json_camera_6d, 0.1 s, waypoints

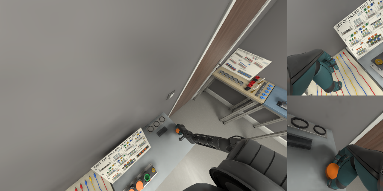R 361 370 1003, 0 56 83, -13 -82 56, 46, tips 15 16 124, 24 76 125, 7 77 125, -10 40 66. L -249 747 479, 0 56 83, 59 67 -45, 35, tips 15 -22 124, 24 -72 125, 6 -72 125, -10 -40 66. Base. Camera 1058, 0 -56 -83
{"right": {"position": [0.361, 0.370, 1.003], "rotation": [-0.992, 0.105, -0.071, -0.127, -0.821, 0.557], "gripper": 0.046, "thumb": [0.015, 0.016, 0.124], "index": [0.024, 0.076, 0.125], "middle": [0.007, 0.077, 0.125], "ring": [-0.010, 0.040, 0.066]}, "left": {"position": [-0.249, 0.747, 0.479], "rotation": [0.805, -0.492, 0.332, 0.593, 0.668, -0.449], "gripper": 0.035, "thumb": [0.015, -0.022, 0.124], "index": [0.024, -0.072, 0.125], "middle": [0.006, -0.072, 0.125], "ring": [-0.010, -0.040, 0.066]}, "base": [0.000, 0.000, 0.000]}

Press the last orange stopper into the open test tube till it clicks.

{"right": {"position": [0.361, 0.370, 1.003], "rotation": [-0.992, 0.105, -0.071, -0.126, -0.821, 0.557], "gripper": 0.031, "thumb": [0.015, 0.021, 0.124], "index": [0.024, 0.073, 0.125], "middle": [0.007, 0.075, 0.125], "ring": [-0.010, 0.040, 0.065]}, "left": {"position": [-0.249, 0.747, 0.480], "rotation": [0.805, -0.492, 0.332, 0.593, 0.668, -0.449], "gripper": 0.035, "thumb": [0.015, -0.022, 0.124], "index": [0.024, -0.072, 0.126], "middle": [0.006, -0.073, 0.125], "ring": [-0.010, -0.040, 0.065]}, "base": [0.000, 0.000, -0.001]}
